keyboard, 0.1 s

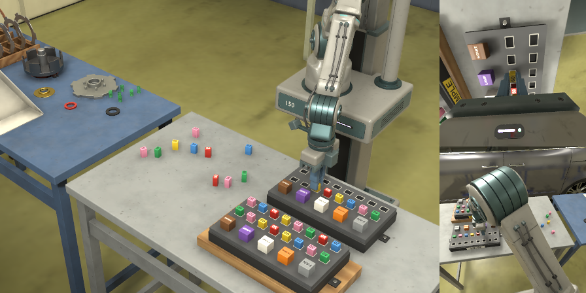R 255 1043 1351, 0 100 -1, 65 0 76, 12. Camera 1107, 0 57 82, 100 0 0

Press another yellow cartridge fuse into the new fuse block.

> f3 x12
